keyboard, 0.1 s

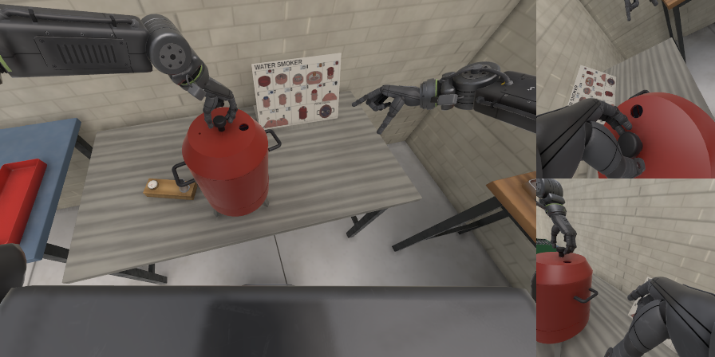R 258 394 422, -55 82 -17, -57 -21 80, 59, tips 13 -9 104, 13 88 104, 5 36 62, -8 34 55, -18 32 50. L -120 384 397, -16 97 -16, -72 -22 -66, 40, tips 13 -13 105, 20 -65 105, 5 -66 105, -8 -34 55, -18 -33 50. Base. Head 0 59. Camera 816, 0 86 51, 100 0 0

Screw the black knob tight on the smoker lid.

L> w1 q11
